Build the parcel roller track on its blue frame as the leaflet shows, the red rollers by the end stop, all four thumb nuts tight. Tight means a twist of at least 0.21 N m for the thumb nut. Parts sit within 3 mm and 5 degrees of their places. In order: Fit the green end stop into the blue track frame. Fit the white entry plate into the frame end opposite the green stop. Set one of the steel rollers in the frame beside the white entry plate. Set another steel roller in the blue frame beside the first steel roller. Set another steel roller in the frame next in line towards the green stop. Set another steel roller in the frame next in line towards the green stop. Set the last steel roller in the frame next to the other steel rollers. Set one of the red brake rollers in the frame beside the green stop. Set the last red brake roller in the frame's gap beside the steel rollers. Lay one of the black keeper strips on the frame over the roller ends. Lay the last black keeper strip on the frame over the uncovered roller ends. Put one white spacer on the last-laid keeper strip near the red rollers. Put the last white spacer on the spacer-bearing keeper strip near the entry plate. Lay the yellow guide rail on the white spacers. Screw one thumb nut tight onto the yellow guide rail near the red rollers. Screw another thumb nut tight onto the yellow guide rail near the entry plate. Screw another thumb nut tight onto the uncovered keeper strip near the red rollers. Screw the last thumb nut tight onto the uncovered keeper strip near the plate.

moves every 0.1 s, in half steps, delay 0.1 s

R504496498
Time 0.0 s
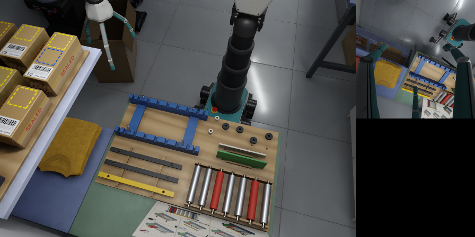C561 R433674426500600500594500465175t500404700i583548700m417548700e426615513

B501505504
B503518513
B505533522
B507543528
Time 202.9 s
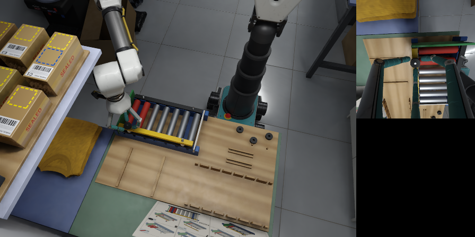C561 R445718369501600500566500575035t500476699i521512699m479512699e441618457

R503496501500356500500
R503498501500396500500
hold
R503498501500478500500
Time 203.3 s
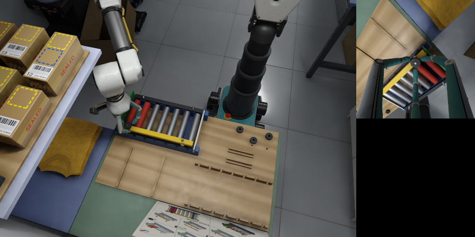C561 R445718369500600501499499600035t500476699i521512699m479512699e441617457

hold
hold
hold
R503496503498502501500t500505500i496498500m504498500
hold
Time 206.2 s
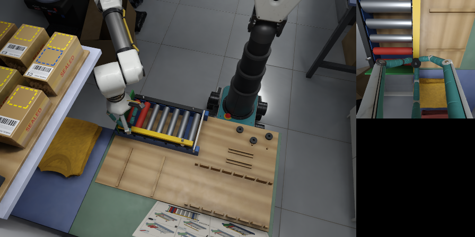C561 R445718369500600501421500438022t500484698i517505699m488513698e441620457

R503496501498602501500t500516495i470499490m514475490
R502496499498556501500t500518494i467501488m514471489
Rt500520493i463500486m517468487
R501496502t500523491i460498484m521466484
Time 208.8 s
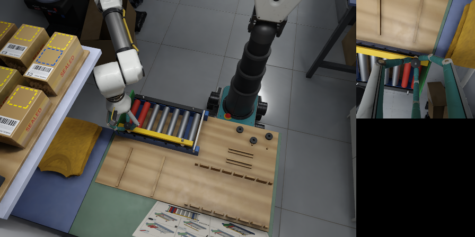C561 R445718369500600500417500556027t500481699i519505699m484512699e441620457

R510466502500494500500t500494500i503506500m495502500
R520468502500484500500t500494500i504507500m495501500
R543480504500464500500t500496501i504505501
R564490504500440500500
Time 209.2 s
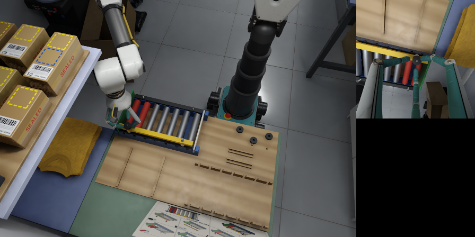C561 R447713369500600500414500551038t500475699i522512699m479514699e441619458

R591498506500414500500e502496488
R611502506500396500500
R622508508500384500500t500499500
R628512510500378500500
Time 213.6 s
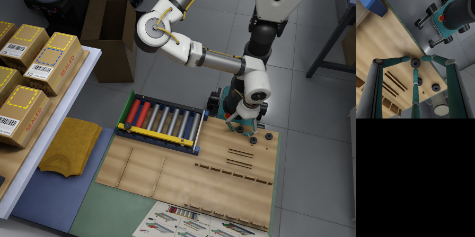C561 R558741376500600500599500512040t500473700i523513699m478513699e477634402

hold
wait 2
Rt500505500i495498500m503498500
hold
Rt500505500m503498500
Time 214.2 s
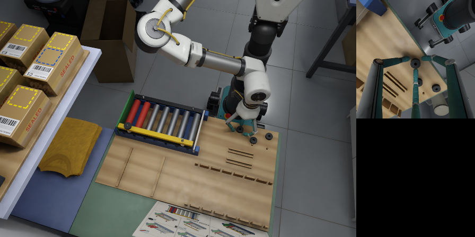C561 R558741376500600500599500513036t500476700i521512700m479513699e477635402

Rt500505500i496498500m503498500
Ri496498500m503498500
Rt500503500m503498500
Rt500503499i497498499
Rt500509497i489494496m510494497
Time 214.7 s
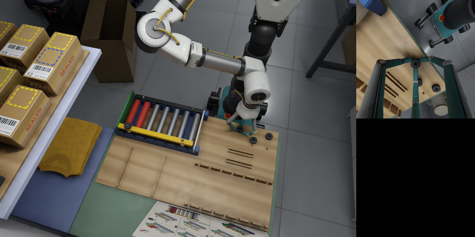C561 R558741376500600500599500513027t500481700i517510700m482511699e477634402

Rt500515495i482489493m517490494
Rt500516494i480488492m520488492
R503490501
R503478501
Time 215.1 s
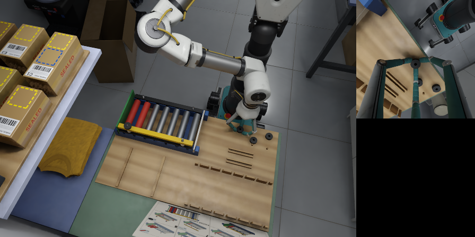C561 R558741376500600500599500512023t500483699i515509699m484510699e477635402

R498466501499496503500i481487492m519487492
R491456499499490503500e486464502
R475452493500478500500e477452507
R458452487500460500500
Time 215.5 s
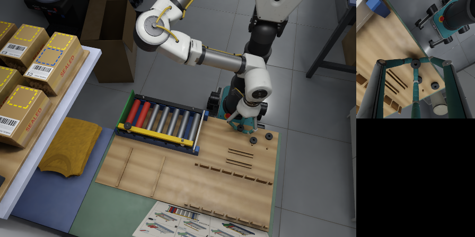C561 R557737376500600500599500515023t500483698i515509699m484510699e476632402

R433454480500438500500
R414454475500420500500
R397456471501406502500
R389456468501400502500
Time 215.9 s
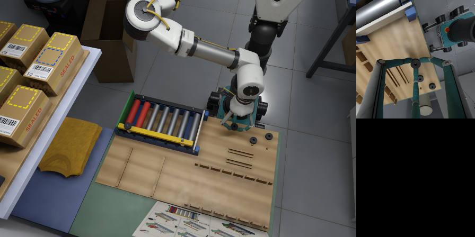C561 R547729373500600499590500544023t500483698i515509699m484510699e469622406

R389456466501396502500e450432553
R389456466501396502500
R389454466500394500500
R387456467500394500500
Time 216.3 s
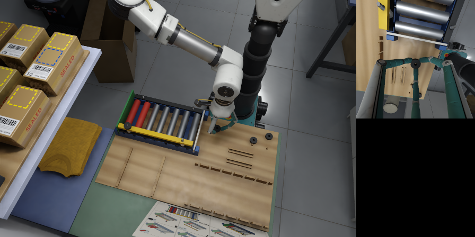C561 R529722367500600500551500586023t500483698i515509699m484510699e461610414

R392458469500398500500
R402464471501406502500e472470546
R419472477499422503500e481476534
R440482481499442503500
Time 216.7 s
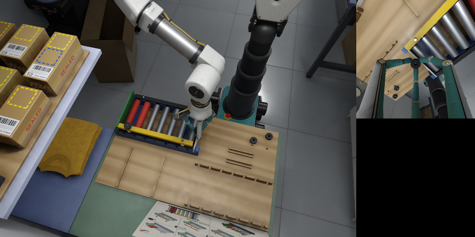C561 R510716361501600500495500600023t500483698i515509699m484510699e454604423

R463490489501462502500t500514496i482487492m518486492
R481496495501480502500
hold
hold
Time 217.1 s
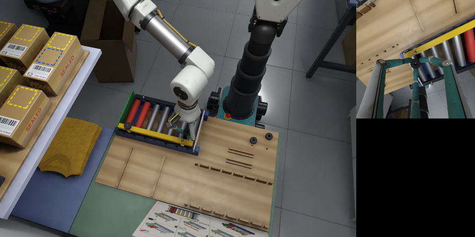C561 R502714359500600500468500595023t500482699i515509699m484510699e453602426

hold
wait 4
R503498501499498498500
hold
hold
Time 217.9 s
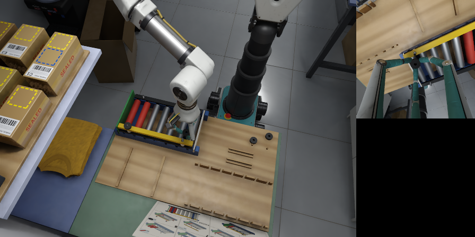C561 R501714358500600500467500594023t500482699i515509699m484509699e453602426

hold
R498496494
R492496486502500499500
R487496479503500497500t500515495i483487493
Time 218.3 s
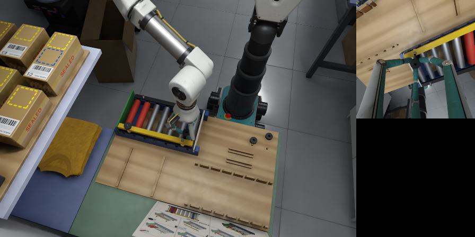C561 R501714358501600500466501594023t500482699i515509699m484509699e453602426

R485498478503500497500
R486498482
R490498487502500499500
R495500493
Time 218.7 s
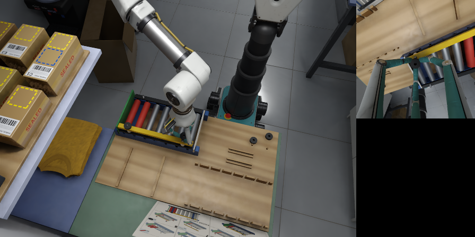C561 R498714355503600501467500594023t500482699i515508699m484509698e453602425

hold
R503504501
R503508503
R503510503m517486492
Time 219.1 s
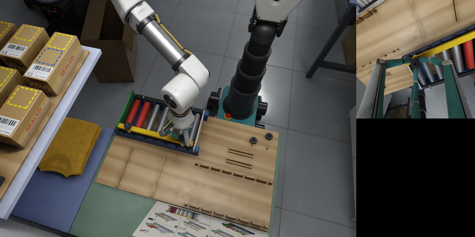C561 R498714354503600502466499594023t500482699i515508699m484509698e454603424

R503510501
hold
hold
hold
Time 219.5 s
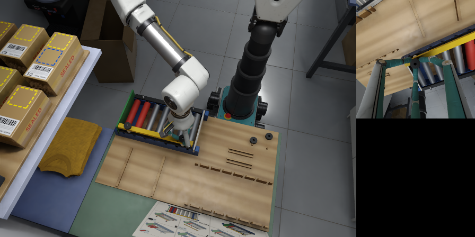C561 R498716354503600502466499594023t500482699i515508699m484509698e454604424

hold
R503502501
R503506501
R503508501
R503508501500508500500
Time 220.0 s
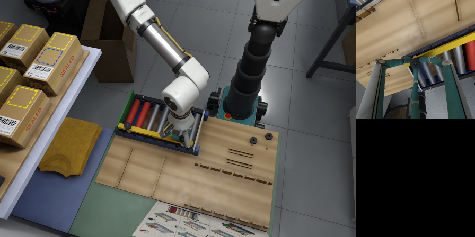C561 R498717354503600502466499594023t500482699i515508699m484509698e454604424

R503504501500548500500e500502500
R503502501500594500500
R503502501500628500500e492506512
R502502504500642500500e492508512
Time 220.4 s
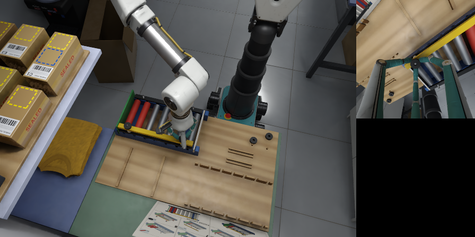C561 R498718354503600501497499600023t500482699i515508699m484510698e454604424

R503502503500646500500
R503502501500648500500e492508512
R503502501500648500500i483487493m516485493
R503502501500648500500e493508509
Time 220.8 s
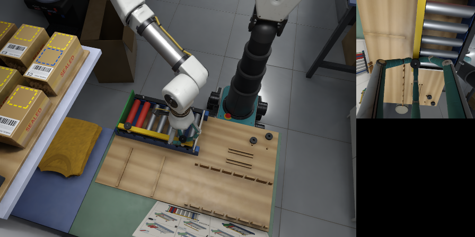C561 R498718354503600498572499570023t500482699i515508699m485510698e453605426

R503502501500648500500
R503502501500648500500e497506503
R503502501500650500500
R503502501500650500500
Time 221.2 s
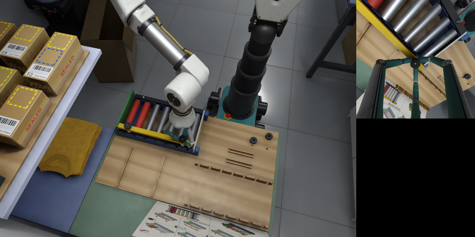C561 R498718354501600497600499492023t500482699i516507699m485510698e452607426

R503502501500650500500m515484493e501508497
R501502502500648500500
R501502502500648500500
R501502502500648500500e501512497
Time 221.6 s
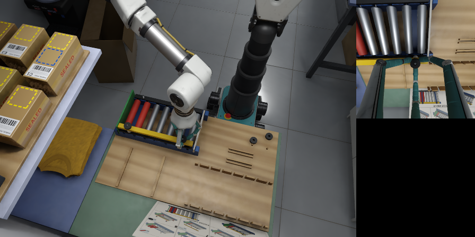C561 R498718354498600497560499420023t500482699i516507699m484509698e453608425

R501502502500648500500
R501502502500648500500
R501502502500650500500e501512497
R501502502501650502500
